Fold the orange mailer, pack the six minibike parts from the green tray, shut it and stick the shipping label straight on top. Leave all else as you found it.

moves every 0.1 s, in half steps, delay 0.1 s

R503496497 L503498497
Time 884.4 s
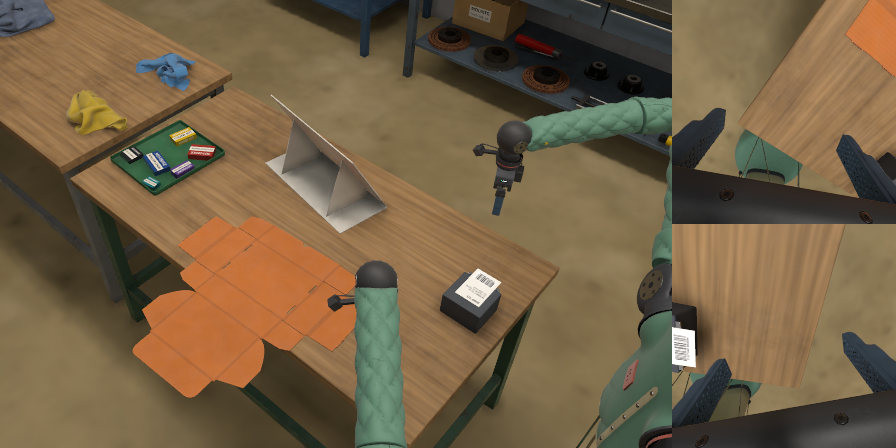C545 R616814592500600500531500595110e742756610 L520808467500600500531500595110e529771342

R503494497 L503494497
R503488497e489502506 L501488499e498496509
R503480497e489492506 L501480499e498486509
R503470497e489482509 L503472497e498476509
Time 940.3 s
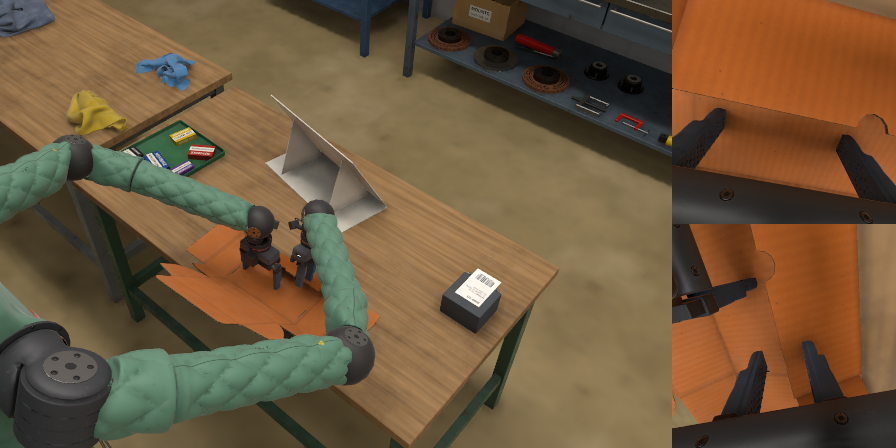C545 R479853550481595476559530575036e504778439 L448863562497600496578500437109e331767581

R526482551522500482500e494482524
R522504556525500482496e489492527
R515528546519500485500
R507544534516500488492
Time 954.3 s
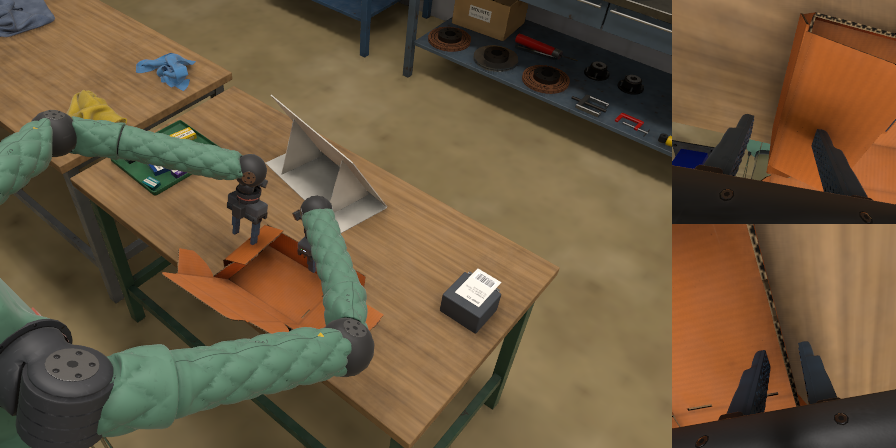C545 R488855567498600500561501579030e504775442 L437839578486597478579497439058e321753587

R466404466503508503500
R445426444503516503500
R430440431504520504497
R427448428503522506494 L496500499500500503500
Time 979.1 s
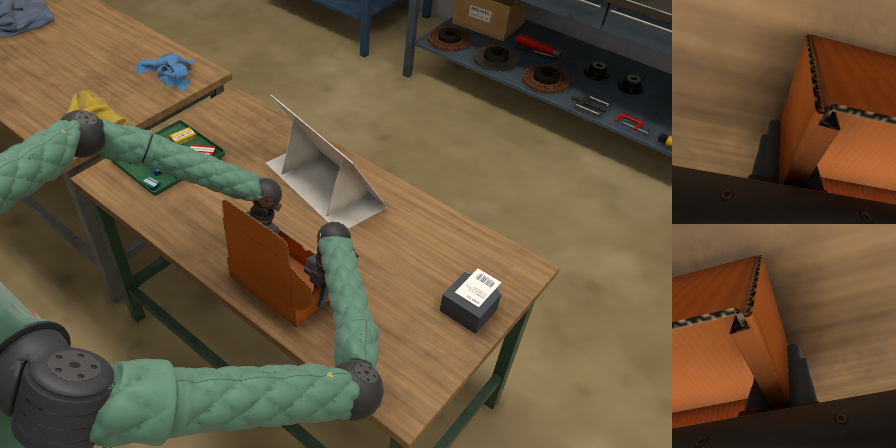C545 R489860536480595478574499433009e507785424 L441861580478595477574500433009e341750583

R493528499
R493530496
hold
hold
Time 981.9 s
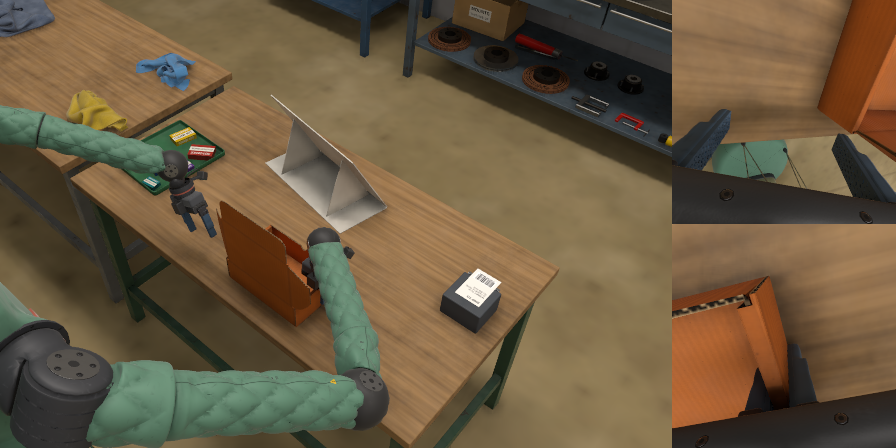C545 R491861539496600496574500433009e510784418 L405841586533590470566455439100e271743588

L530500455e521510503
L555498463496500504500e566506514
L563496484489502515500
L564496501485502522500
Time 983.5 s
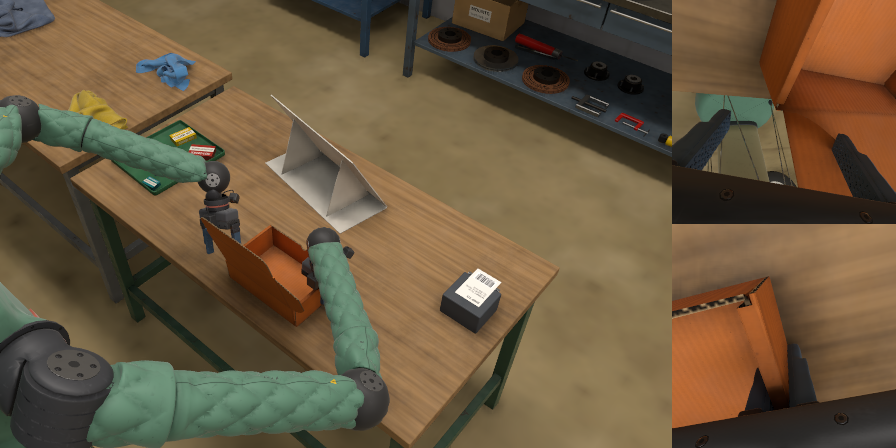C545 R491861539496600496574500433009e510783418 L424838561509585449578462450100e301744591

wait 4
L499502499500502500494
L512502516
L527500538500502500485
L541498559e555510496
L547498567501502501495e562506494
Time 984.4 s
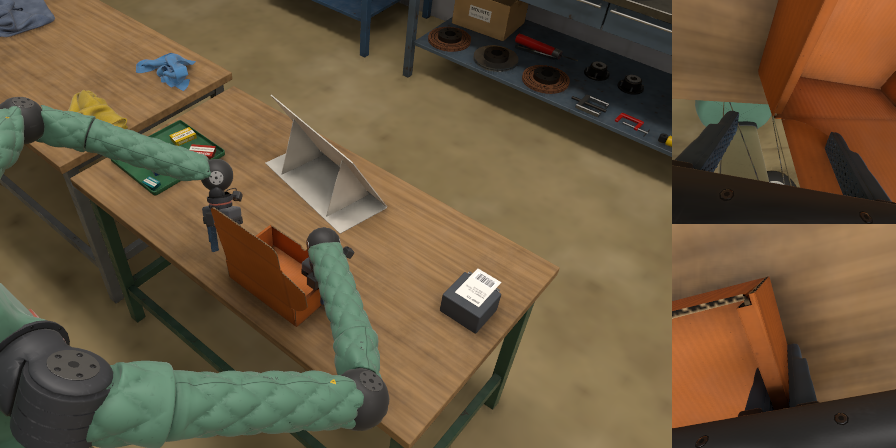C545 R491861539497600496574500433009e510784418 L427838565509585448578462450085e304745590

L544498562e561510493
L535498548501500499500e552514493
L517498526
hold
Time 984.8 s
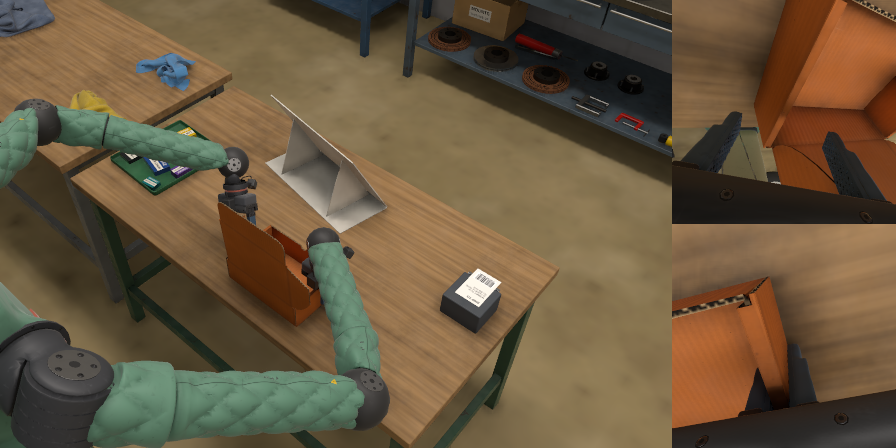C545 R491861539497600496574500433009e510784418 L435838576508585448577462449080e313746589

hold
hold
hold
hold
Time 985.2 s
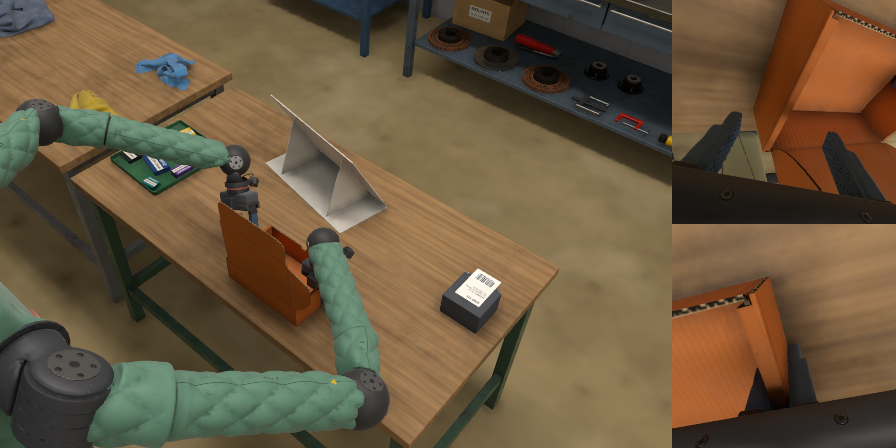C545 R491861539497600496574500433009e510784418 L436838579509585449577462449080e314746589

L501498499
L503498497
hold
hold
hold
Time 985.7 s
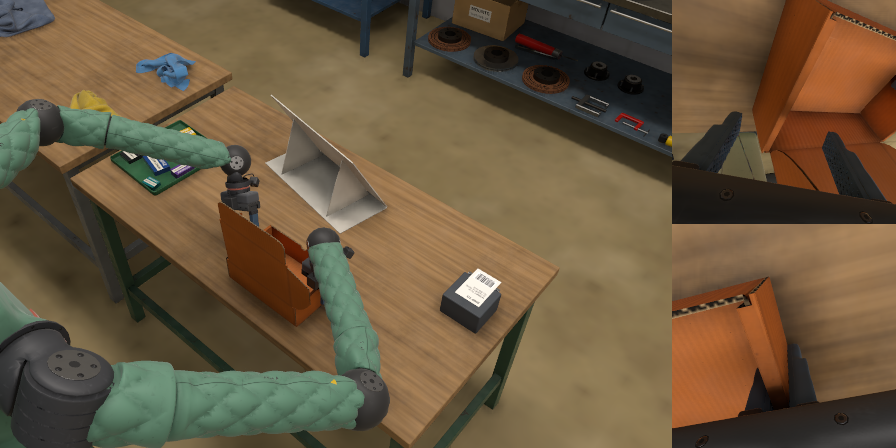C545 R491861539497600496574500433009e510784418 L437838579509585449577462449080e314746589

L513500512510504509486
L528502523519508518472
L537500525524510522500
L535502527524510522477
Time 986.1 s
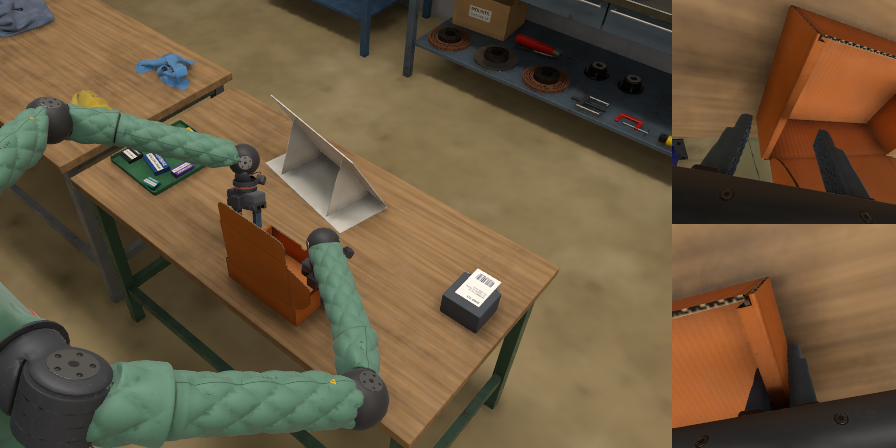C545 R491861539497600496574500433009e510784418 L440839582500590456578472444052e321744589

L532502527525508520500
L528506526525508520494e592484476
L519518520519508518500e588496475
L513534512515506513500
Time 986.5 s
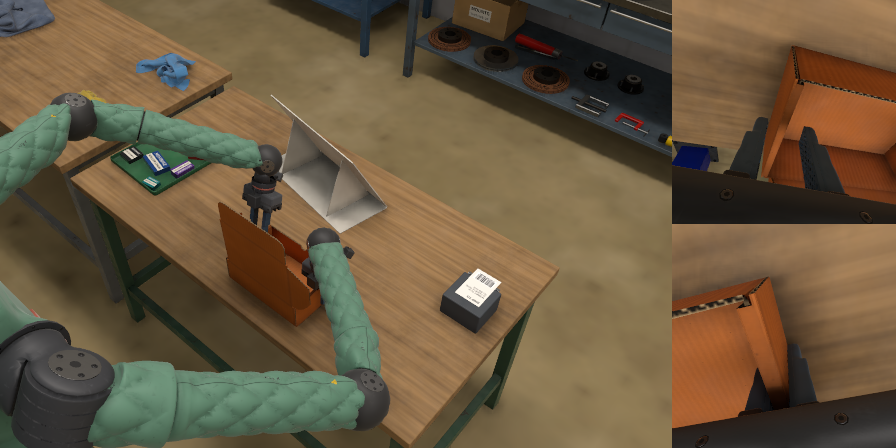C545 R491861539496600496574500433009e510783418 L447840588484595472577494436032e337739586

L503556500
L492564490
L487568488
L490550491e521536486
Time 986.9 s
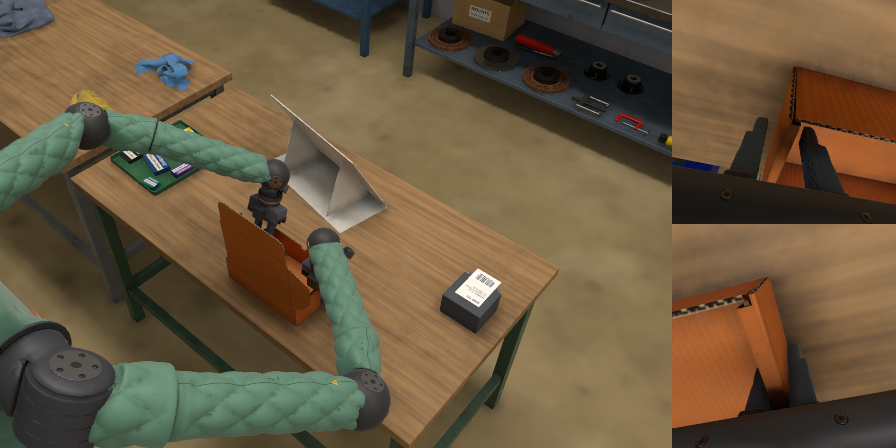C545 R491861539496600496574500433009e510784418 L447852587479595476576500435032e345743583

L494532492e519524488
hold
hold
L497496500500500500468
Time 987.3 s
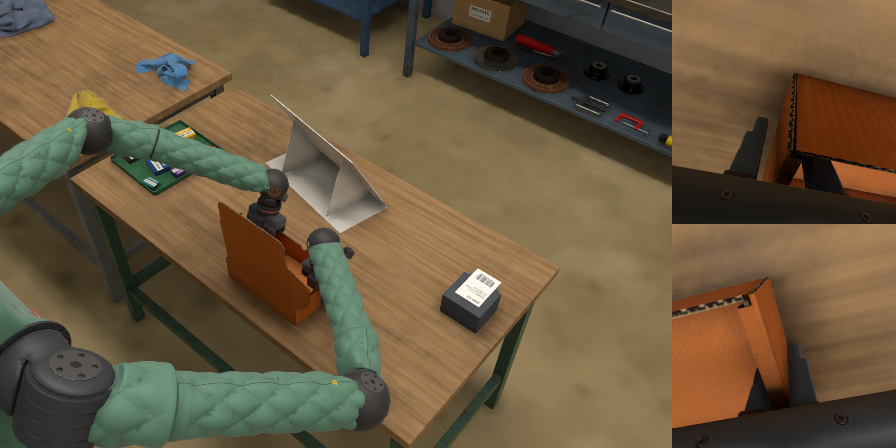C545 R491861539496600496574500433009e510784418 L446858586479595477576500434032e346747582

hold
hold
hold
hold
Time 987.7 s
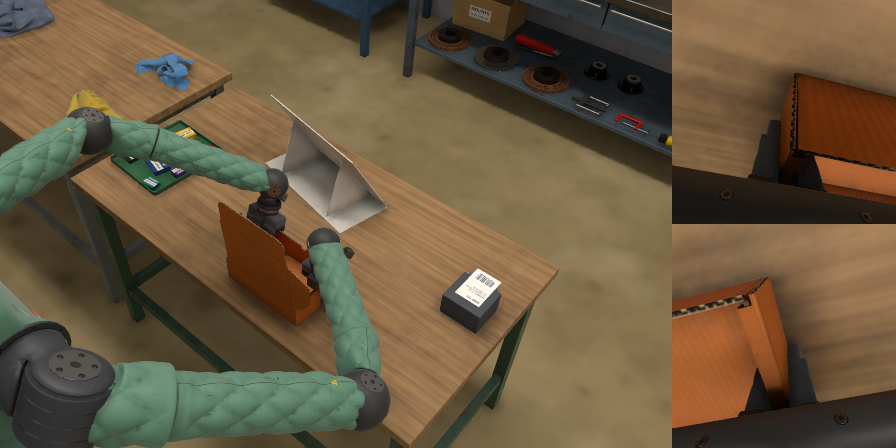C545 R491861539496600496574500433009e510784418 L446858586479595477575500434009e346747582

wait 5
L499500499
L499508499
L499516499
L499518499
hold
hold
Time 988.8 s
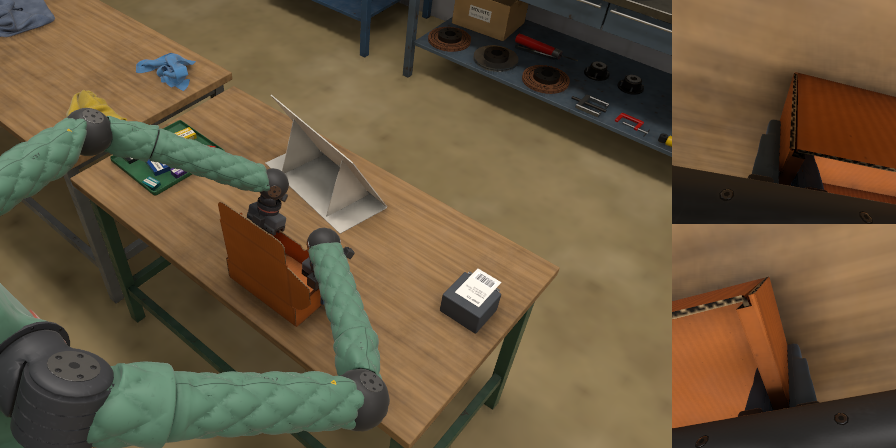C545 R491861539496600496574500433009e510784418 L446858586479595477575500434009e346747581

R499508499
R499500499500500500521
R497498500
hold
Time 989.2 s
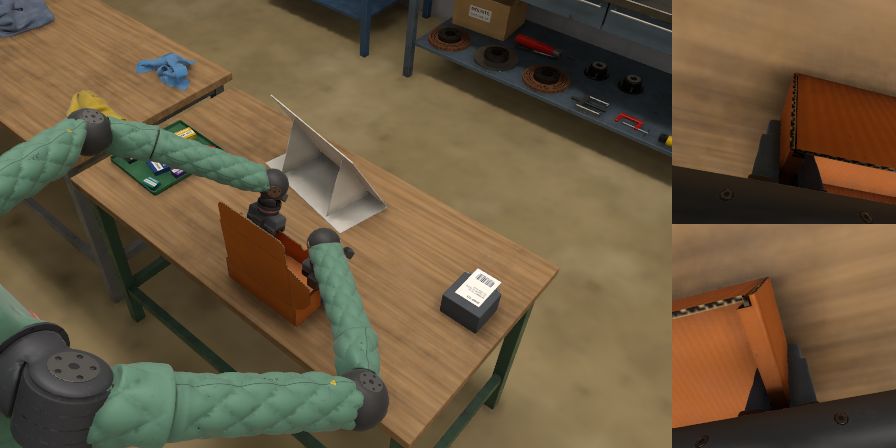C545 R491861539496600496574500433009e510784418 L446858586479595477575501434009e346747581

hold
R499496499 L497518497500500500500
hold
R500492500
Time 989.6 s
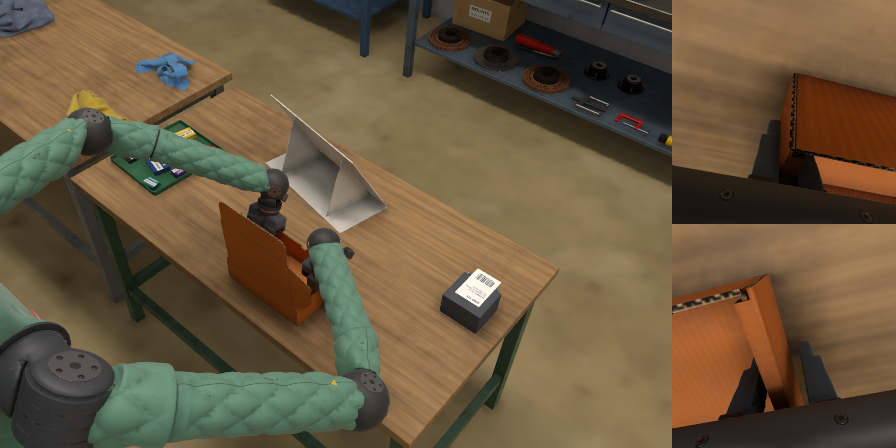C545 R491861539496600496574500433030e510784418 L447858586479595477575501434009e346747582

R502468504
R503440506
R507416504e513466509
R511412494501500501518e517464499
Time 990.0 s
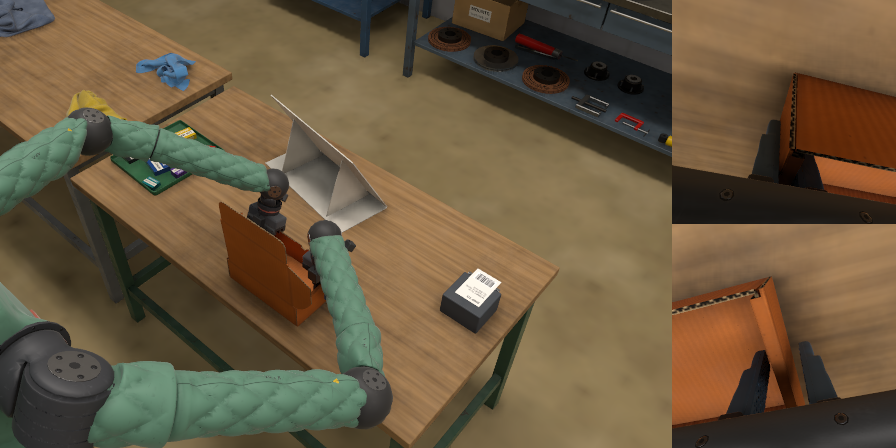C545 R492855540496600497574500433030e511782418 L447858586479595477575501434009e346747582

R518430471510500509500e522476458
R519468444518500519531
R525488422522500526500
R524498417527500527518
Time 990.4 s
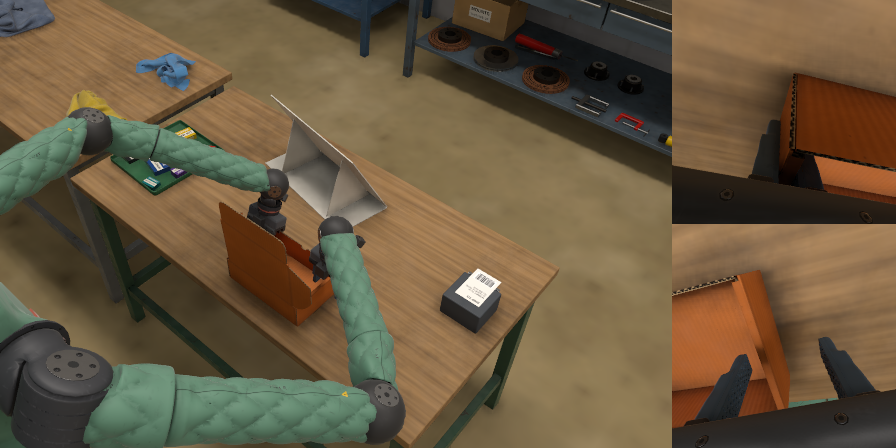C545 R496841533488599505574513434067e516776407 L447858586479595477575501434009e346747582

R526500412527502527500 L497518497
R523500413527502527515
R516498420524500524500
R506500425522500517500
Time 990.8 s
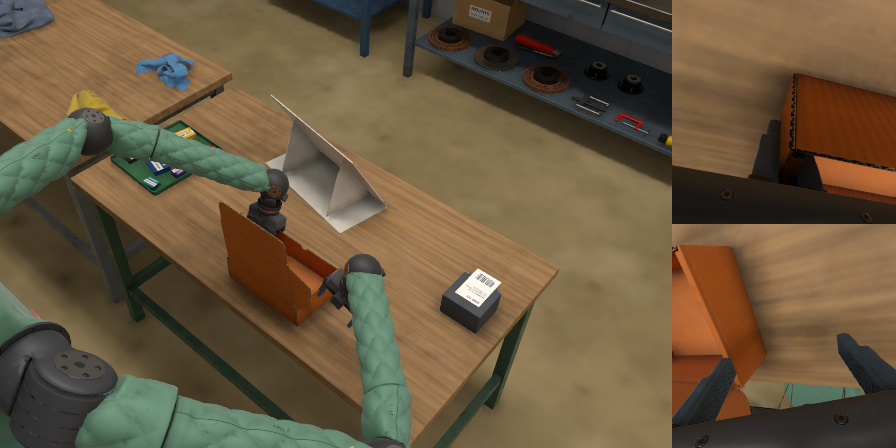C545 R501841515469592524568539438100e518777379 L447858586479595477575501434009e346747582

R481500429520500508500e496486410
R455500437518498498500
R444500460513500495500
R446498488507500495500
